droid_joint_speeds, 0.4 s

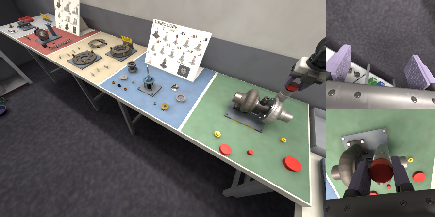R joints 112 50 -115 57 -82 81 -143, 644 -536 238, 18 -12 -98, -55 -84 0, 38. L joints 1 117 17 110 121 -96 26, 367 450 368, 0 0 -100, 0 -100 0, 94. Torso joints 333. Base. Head 0 52. Camera 235 0 596, 62 0 -79, 0 -100 0

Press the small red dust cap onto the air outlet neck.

[-0.04, 0.01, 0.00, 0.02, -0.01, -0.05, 0.02, 1.00, 0.00, 0.00, 0.00, 0.00, 0.00, 0.00, 0.00, 0.00, 0.000, 0.000, 0.000, 0.000, 0.00, 0.00]
